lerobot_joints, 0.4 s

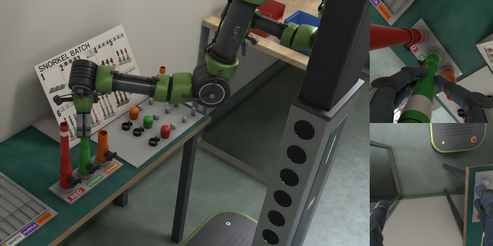R joints -7 -19 112 -40 -97 -87, 333 -261 946, 0 1 -100, 0 100 1, 126, tips 0 -75 146, 12 74 147, -12 74 147. L joints 37 3 91 34 -88 100, 436 429 944, -7 7 -99, 72 -68 -10, 10, tips 0 10 141, 12 -15 145, -12 -19 146. Torso joints 815. Base. Camera -468 1309 1984, 42 -67 -62, -80 -60 10
{"right_j1.pos": -6.9, "right_j2.pos": -19.3, "right_j3.pos": 112.2, "right_j4.pos": -39.7, "right_j5.pos": -96.7, "right_j6.pos": -86.6, "right_grip.pos": 100, "right_thumb_x.pos": 0.0, "right_thumb_y.pos": -74.9, "right_thumb_z.pos": 145.6, "right_index_x.pos": 11.5, "right_index_y.pos": 73.7, "right_index_z.pos": 146.7, "right_middle_x.pos": -11.5, "right_middle_y.pos": 73.7, "right_middle_z.pos": 146.7, "left_j1.pos": 36.9, "left_j2.pos": 3.1, "left_j3.pos": 91.2, "left_j4.pos": 33.7, "left_j5.pos": -87.9, "left_j6.pos": 100.2, "left_grip.pos": 8, "left_thumb_x.pos": 0.0, "left_thumb_y.pos": 10.3, "left_thumb_z.pos": 140.9, "left_index_x.pos": 11.5, "left_index_y.pos": -14.6, "left_index_z.pos": 145.0, "left_middle_x.pos": -11.5, "left_middle_y.pos": -19.3, "left_middle_z.pos": 146.1, "t1.pos": 815.0, "forward.pos": 0.0, "left.pos": 0.0, "turn_left.pos": 0.0}

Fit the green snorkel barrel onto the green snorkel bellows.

{"right_j1.pos": -6.9, "right_j2.pos": -19.3, "right_j3.pos": 112.4, "right_j4.pos": -39.8, "right_j5.pos": -96.9, "right_j6.pos": -86.7, "right_grip.pos": 100, "right_thumb_x.pos": 0.0, "right_thumb_y.pos": -74.8, "right_thumb_z.pos": 145.6, "right_index_x.pos": 11.5, "right_index_y.pos": 73.6, "right_index_z.pos": 146.8, "right_middle_x.pos": -11.5, "right_middle_y.pos": 73.6, "right_middle_z.pos": 146.8, "left_j1.pos": 37.3, "left_j2.pos": 2.8, "left_j3.pos": 91.1, "left_j4.pos": 34.1, "left_j5.pos": -88.3, "left_j6.pos": 100.1, "left_grip.pos": 8, "left_thumb_x.pos": 0.0, "left_thumb_y.pos": 12.0, "left_thumb_z.pos": 140.9, "left_index_x.pos": 11.5, "left_index_y.pos": -15.9, "left_index_z.pos": 145.0, "left_middle_x.pos": -11.5, "left_middle_y.pos": -20.5, "left_middle_z.pos": 146.5, "t1.pos": 814.0, "forward.pos": 0.1, "left.pos": 0.0, "turn_left.pos": 0.0}
